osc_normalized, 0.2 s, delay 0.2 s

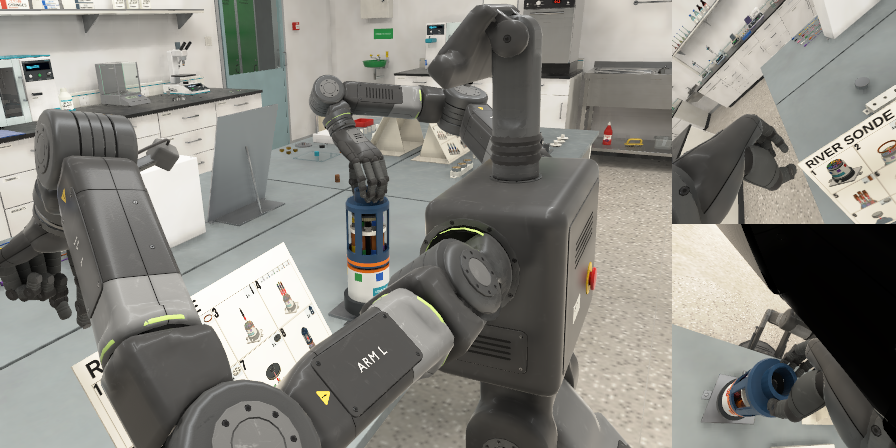R 382 -248 283, 0 0 -100, -95 30 0, 52, tips 15 14 125, 21 81 126, 4 81 126, -13 78 122, -28 80 109. L 382 440 332, 0 0 -100, -100 0 0, 9, tips 15 -30 124, 15 -65 125, 6 -43 74, -10 -40 66, -22 -39 60. Base. Camera -161 747 626, 50 -80 -34, -85 -52 -3

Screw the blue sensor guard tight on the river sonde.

[-0.003, 0.001, 0.000, 0.004, -0.007, -0.638, 0.30, 0.003, 0.022, -0.003, -0.001, -0.029, -0.009, 0.000, -0.029, 0.000, 0.000, -0.023, -0.006, 0.006, -0.024, 0.000, -0.001, -0.006, 0.003, 0.000, 0.000, 0.000, 0.80, 0.000, 0.000, 0.000, 0.000, 0.000, 0.000, 0.000, 0.000, 0.000, 0.000, 0.000, 0.000, 0.000, 0.000, 0.000, 0.000, 0.000, 0.000]
